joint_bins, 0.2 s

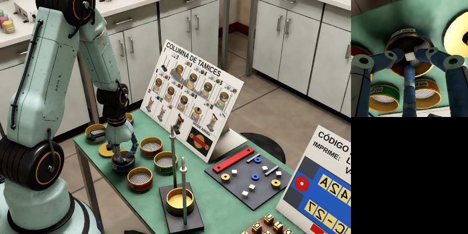R joints -25 26 137 -8 14 -12, 302 144 40, 1 0 -100, 72 70 1, 22, tips 0 -19 146, 16 9 146, -16 9 146. Torso joints 321. Base. Camera -131 -763 922, 47 65 -59, 79 -61 -4

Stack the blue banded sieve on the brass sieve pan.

128 121 128 131 134 125 48 128 125 128 130 129 128 126 129 128 128 128 128 128
